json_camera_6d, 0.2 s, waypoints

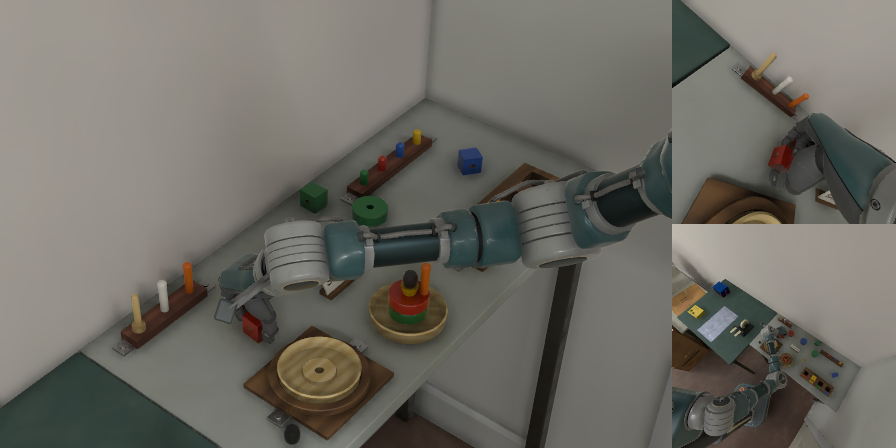R -111 134 1504, 10 70 71, -69 -46 55, 25, tips 15 19 124, 15 75 125, 6 43 74, -10 40 66, -21 39 59. Base. Camera 1077, 2 -78 -63
{"arm": {"position": [-0.111, 0.134, 1.504], "rotation": [-0.715, 0.542, -0.441, -0.692, -0.463, 0.553], "gripper": 0.025, "thumb": [0.015, 0.019, 0.124], "index": [0.015, 0.075, 0.125], "middle": [0.006, 0.043, 0.074], "ring": [-0.010, 0.040, 0.066], "little": [-0.021, 0.039, 0.059]}, "base": [0.000, 0.000, 0.000]}

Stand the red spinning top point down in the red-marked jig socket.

{"arm": {"position": [-0.111, 0.135, 1.504], "rotation": [-0.696, 0.645, -0.316, -0.686, -0.466, 0.559], "gripper": 0.025, "thumb": [0.015, 0.018, 0.124], "index": [0.015, 0.074, 0.125], "middle": [0.006, 0.044, 0.074], "ring": [-0.010, 0.040, 0.065], "little": [-0.022, 0.039, 0.059]}, "base": [0.000, 0.000, 0.000]}
